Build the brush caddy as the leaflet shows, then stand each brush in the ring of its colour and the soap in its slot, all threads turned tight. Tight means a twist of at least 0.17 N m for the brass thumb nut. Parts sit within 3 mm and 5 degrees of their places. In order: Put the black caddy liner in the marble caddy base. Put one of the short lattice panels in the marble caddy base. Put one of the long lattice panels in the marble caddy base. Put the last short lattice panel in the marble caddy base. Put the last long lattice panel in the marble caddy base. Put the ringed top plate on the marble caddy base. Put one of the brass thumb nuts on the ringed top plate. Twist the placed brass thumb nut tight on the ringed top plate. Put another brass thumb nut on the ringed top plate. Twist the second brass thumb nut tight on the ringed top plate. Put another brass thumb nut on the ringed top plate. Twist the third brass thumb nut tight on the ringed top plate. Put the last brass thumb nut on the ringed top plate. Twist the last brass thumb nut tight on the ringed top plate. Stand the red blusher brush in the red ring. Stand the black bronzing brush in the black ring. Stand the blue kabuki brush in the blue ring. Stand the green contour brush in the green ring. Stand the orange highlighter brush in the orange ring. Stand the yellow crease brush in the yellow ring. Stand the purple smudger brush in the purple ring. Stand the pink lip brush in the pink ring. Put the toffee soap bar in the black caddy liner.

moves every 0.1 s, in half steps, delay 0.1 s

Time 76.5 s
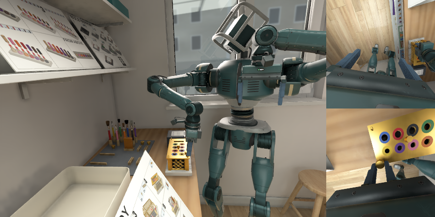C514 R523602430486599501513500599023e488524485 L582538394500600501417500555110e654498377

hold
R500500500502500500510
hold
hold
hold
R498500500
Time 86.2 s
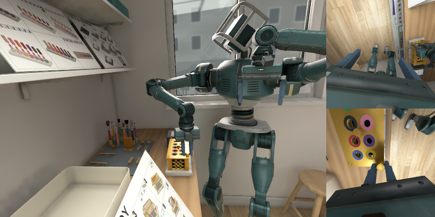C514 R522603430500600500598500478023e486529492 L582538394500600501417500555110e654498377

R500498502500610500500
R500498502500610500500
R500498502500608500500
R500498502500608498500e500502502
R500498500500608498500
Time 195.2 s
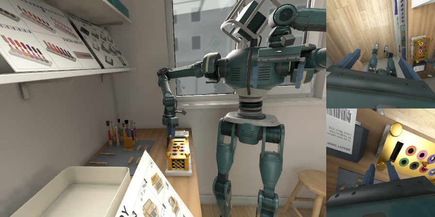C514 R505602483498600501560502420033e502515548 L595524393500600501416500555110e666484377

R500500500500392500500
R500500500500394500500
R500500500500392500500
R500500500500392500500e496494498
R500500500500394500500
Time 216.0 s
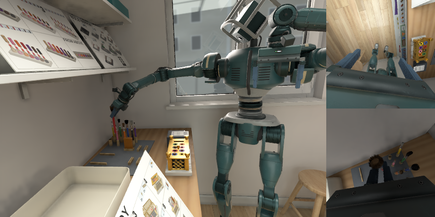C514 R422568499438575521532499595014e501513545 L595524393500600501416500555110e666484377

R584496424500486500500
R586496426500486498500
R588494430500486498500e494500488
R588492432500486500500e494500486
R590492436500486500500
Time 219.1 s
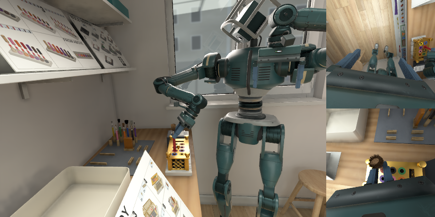C514 R506590448436576492488500599014e497529508 L595524393500600501416500555110e666484377

R502534500
R500524500
R498512500
hold
hold
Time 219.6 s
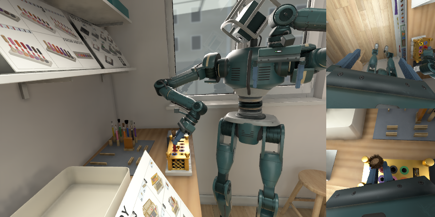C514 R506594448436576492488500599014e498531508 L595524393500600501416500555110e666484377

R500502500500500500519
hold
hold
hold
hold
hold
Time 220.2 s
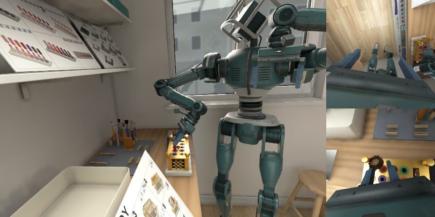C514 R506594448436576492488500599033e498531508 L595524393500600501416500555110e666484377

R500490500
R500474500
R500452500
R500430500
R500412500
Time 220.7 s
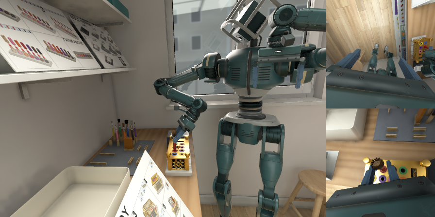C514 R506587448436576492488500599033e496527509 L595524393500600501416500555110e666484377

R500400500
R490400510502502500500
R472410526502504498500
R452432546500508498500
R438464562500510496500
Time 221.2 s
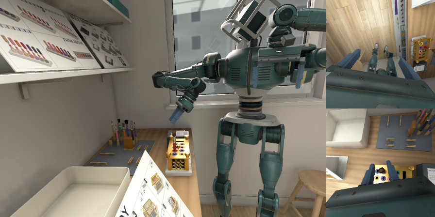C514 R503562451437577493490500599033e494517518 L595524393500600501416500555110e666484377

R428488570500510494500
R424504574500510494500
R422510574500512496500
R424512574502512496500
R426512574502510494503
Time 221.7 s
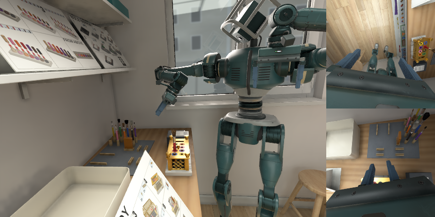C514 R482561473440580501500500600033e500510545 L595524394500600501416500555110e666484377

R424510576500510494500
R424510574498510494500
R426510574500510494500
R426510574500512496500
R426510574500512496500e524494534
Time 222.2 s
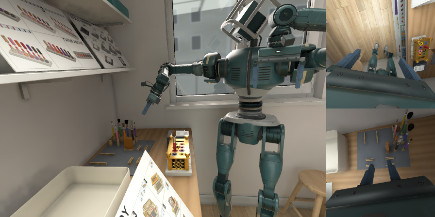C514 R462563493445583506510499600036e510505561 L595524393500600501416500555110e666484377

R424512574500510494500e520498524
R424514572500510494500e516496520
R434526566500510496500e508498510
R446546554500508496500
R462556536500506498500
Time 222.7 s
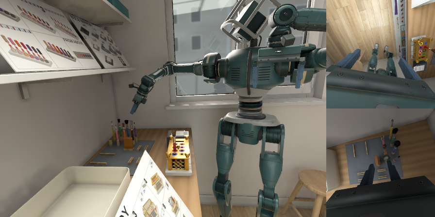C514 R446568510449586511518499598036e513505564 L595524393500600501416500555110e666484377

R482550518
R496532506500500500500
R500514500
hold
hold
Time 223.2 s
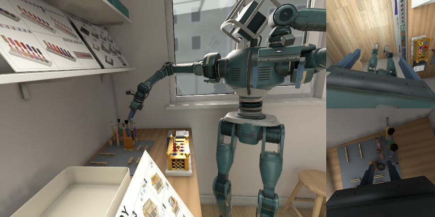C514 R442577514450586511519498598036e512505563 L595524393500600501416500555110e666484377

hold
R500520498
R500540498
R500554500
R498558500
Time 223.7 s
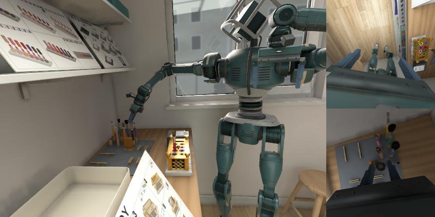C514 R442584514450586511519498598036e510506561 L595524393500600501416500555110e666484377

R500562500498500500500
R500558500
R500548500
R502536500
R500518500
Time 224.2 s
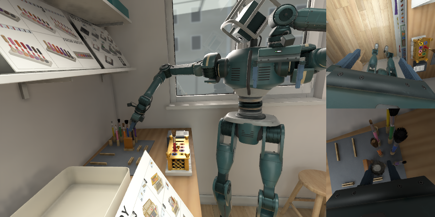C514 R442598514450586510519499598036e506509556 L595524393500600501416500555110e666484377

hold
hold
R500498500500500500464
hold
R500500500
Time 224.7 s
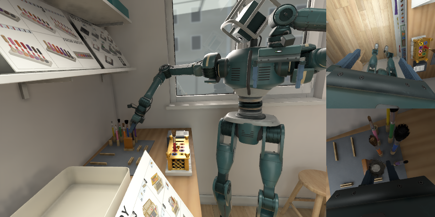C514 R442599514450586510519499598019e506509556 L595524393500600501416500555110e666484377

hold
hold
hold
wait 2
R500482502
R500462502
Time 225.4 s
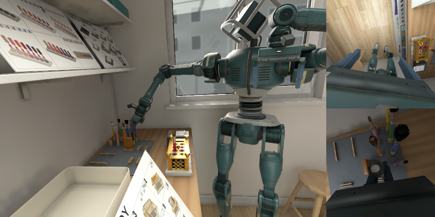C514 R442598514450586510519499598015e507509556 L595524393500600501416500555110e666484377

R500436500
R502420496
R508406482500492500500
R514408468500482500500e520494528
R524430452500472500500
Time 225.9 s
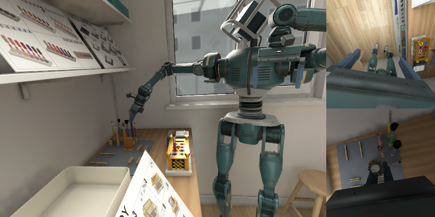C514 R444577510450586507513499599015e512505563 L595524393500600501416500555110e666484377

R532458438500466500500
R536478432502462500500
R540488434500462500500
R542492438500462500500
R544492440500462500500
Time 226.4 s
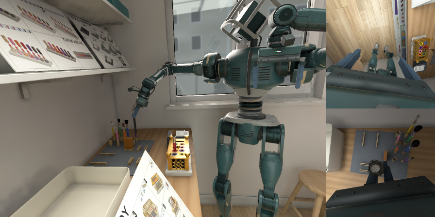C514 R454570492450586490476498597015e512505563 L595524393500600501416500555110e666484377

R546492442500462500500
R548492446500462500500
R550490448498462500500
R552490450498462500500
R554492452500462500500
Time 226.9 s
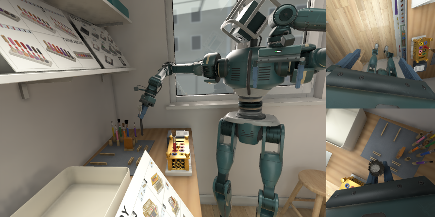C514 R466568479456586474447498585015e511505562 L595524393500600501416500555110e666484377

R556492454500462500500
R558492456500462498500
R560492458500462498500
R562490462500462500500
R564490464500460500500
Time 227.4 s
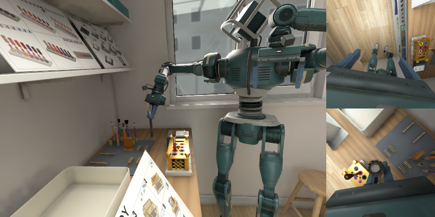C514 R481566467468587462421498561015e509505560 L595524393500600501416500555110e666484377

R568490466500462500500
R570492470500462500500
R570496472500462500500
R572504474500462498500
R568526478500464500500
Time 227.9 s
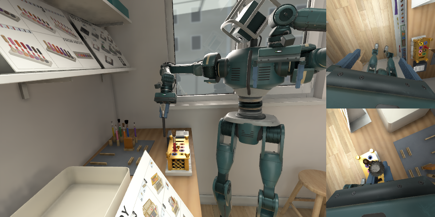C514 R501565458485587453404498527015e507506558 L595524393500600501416500555110e666484377

R562546482500468500500
R542550490500478500500
R520542496
R506524500500498498500
hold
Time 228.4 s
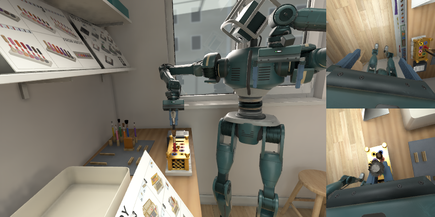C514 R509575456492587451401499513015e505508554 L595524393500600501416500555110e666484377

R500500500500500500500
hold
hold
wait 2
R500512500
R500526500
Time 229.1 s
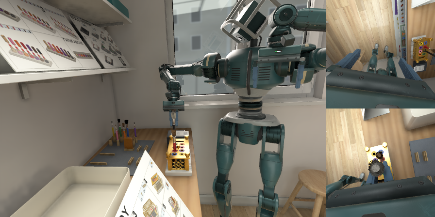C514 R509576456492587451401498513015e505509554 L595524393500600501416500555110e666484377

R500532500
R498534500
R500544502
R500552500
R500552500
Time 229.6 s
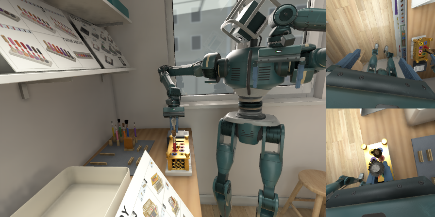C514 R509587456492587451401499513015e503511551 L595524393500600501416500555110e666484377

R500544500
R500534502
R500526502
R500514500
hold
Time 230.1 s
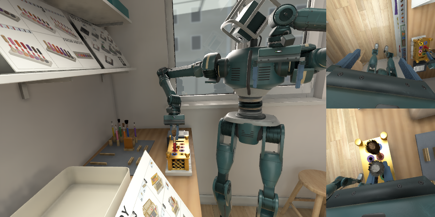C514 R509595456492587451401499513015e502514548 L595524393500600501416500555110e666484377

hold
R500500500500500500518
hold
R500500500
hold
